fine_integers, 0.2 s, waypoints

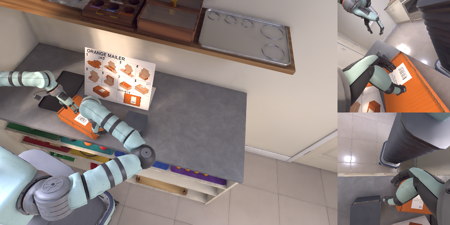R 385 -143 1063, 55 -33 -77, -65 41 -64, 40, tips 12 13 104, 17 66 105, 4 66 105. L 405 118 1004, -1 0 -100, -6 100 0, 51, tips 13 -8 104, 18 -71 105, 4 -72 105. Base. Camera 62 -539 1967, 51 17 -84, 45 -89 9
38522,-14293,106313,-12984,23395,-8405,3995,1216,1323,10428,1748,6572,10536,366,6584,10513,40469,11762,100441,977,-31308,62,5074,1272,-805,10447,1769,-7108,10536,350,-7171,10534,0,0,0

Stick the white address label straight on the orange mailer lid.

38488,-14224,106325,-12978,23394,-8412,3973,1225,1300,10428,1744,6577,10533,388,6619,10496,40626,16555,101813,2455,-31039,87,5063,1282,-750,10445,1783,-7038,10538,350,-7169,10535,-31,-16,2
